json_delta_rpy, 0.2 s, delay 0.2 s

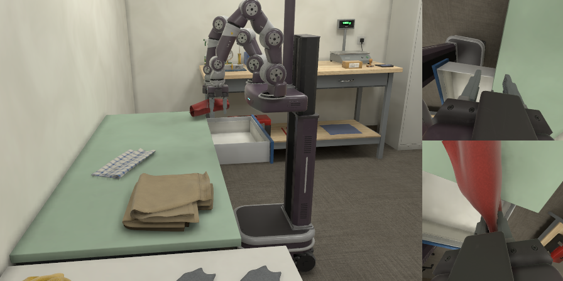R 324 -353 218, 1 -1 -100, 54 -84 1, 23. L 321 206 319, -1 1 -100, 100 -1 -1, 51. Base. Camera 465 1915 759, -6 -94 -32, -100 7 -2

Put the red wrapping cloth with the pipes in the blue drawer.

{"right": {"position": {"x": -17.4, "y": -2.0, "z": -1.9}, "rotation": {"roll": 0.2, "pitch": 0.2, "yaw": -4.7}, "grip": 0.15}}
